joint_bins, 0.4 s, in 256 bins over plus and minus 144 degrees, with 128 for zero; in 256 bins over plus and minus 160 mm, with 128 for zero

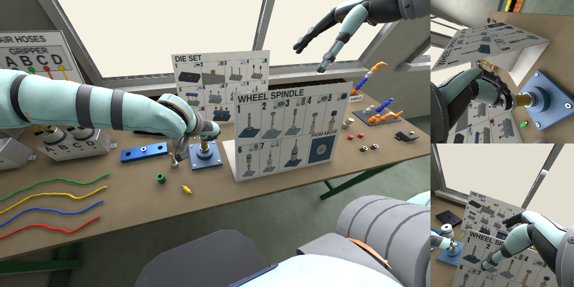R joints 127 118 -77 125 -96 88 -142, 377 -314 386, 12 46 -88, 97 -26 0, 81, tips 13 -10 103, 18 89 104, 3 90 105. L joints 111 32 -93 107 75 -43 31, 442 -122 125, 41 1 -91, -2 100 0, 0, tips 13 -53 93, 19 -41 102, 6 -51 105. Torso joints 225. Base. Head -19 44. Camera 142 -32 493, 58 -23 -78, -32 -95 4

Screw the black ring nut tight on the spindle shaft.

128 128 128 128 128 128 128 255 128 128 128 128 128 128 128 128 128 128 128 128 128 128 128 128 21 122 165 146 134 100 137 130 102 138 128 128 128 128 128 128
